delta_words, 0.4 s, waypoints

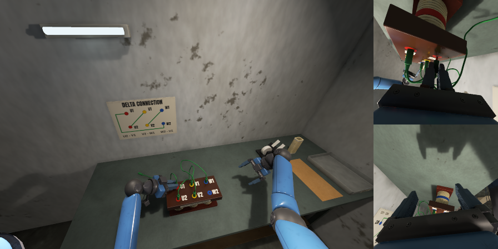R 352 689 485, -57 81 9, 34 34 -88, 94. L -66 668 408, 70 57 42, -51 -1 86, 13. Base. Camera 839, 0 56 83, 100 0 0

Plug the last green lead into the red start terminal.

R right 0 L right 1 down 16 tipnear 1 tipleft 1 close 13 B500500500
